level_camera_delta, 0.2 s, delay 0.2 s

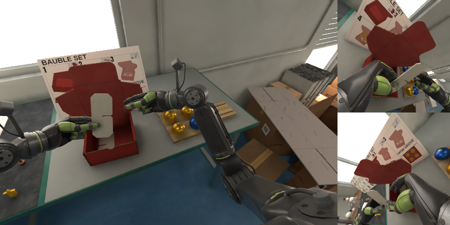R -133 332 404, -93 12 -35, -26 44 86, 28, tips 15 25 125, 23 68 125, 6 68 125, -10 41 66, -22 39 60. L -233 366 350, 94 20 30, 35 -37 -86, 0, tips 15 -40 125, 24 -54 125, 6 -52 125, -10 -43 56, -22 -42 51. Base. Camera 534, 0 67 74, 100 0 0

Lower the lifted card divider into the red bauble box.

R477499491492503513499t500500500i500500501m501500500r500500500l500500500 L501501498501499494500t500486495i498506498m500507496r500501500l501500500 B500500500
